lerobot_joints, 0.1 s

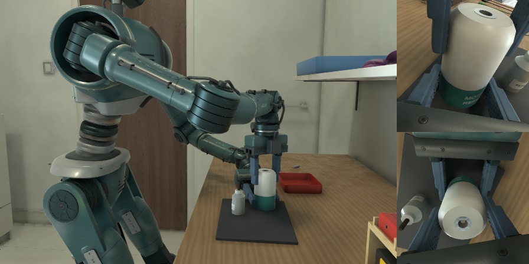R joints 66 19 -81 90 67 -91 128, 446 -36 871, 0 0 -100, 85 53 0, 56. L joints 22 25 -52 85 -80 32 -75, 446 -34 811, 26 -91 -33, -96 -28 0, 57. Torso joints 429. Base. Camera 376 -945 1129, -12 98 -14, 99 12 0
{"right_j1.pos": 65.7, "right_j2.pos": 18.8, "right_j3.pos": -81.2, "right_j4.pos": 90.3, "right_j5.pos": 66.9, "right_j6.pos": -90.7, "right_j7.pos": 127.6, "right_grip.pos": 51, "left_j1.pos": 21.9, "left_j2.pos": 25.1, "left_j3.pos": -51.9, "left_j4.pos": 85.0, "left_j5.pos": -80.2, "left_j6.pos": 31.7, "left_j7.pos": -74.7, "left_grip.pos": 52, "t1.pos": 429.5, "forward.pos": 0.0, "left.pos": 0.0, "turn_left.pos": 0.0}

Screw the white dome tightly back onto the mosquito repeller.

{"right_j1.pos": 63.9, "right_j2.pos": 18.6, "right_j3.pos": -78.7, "right_j4.pos": 90.4, "right_j5.pos": 65.5, "right_j6.pos": -92.1, "right_j7.pos": 142.9, "right_grip.pos": 42, "left_j1.pos": 22.0, "left_j2.pos": 25.1, "left_j3.pos": -52.1, "left_j4.pos": 85.1, "left_j5.pos": -80.5, "left_j6.pos": 31.6, "left_j7.pos": -74.4, "left_grip.pos": 43, "t1.pos": 429.5, "forward.pos": 0.0, "left.pos": 0.1, "turn_left.pos": 0.0}
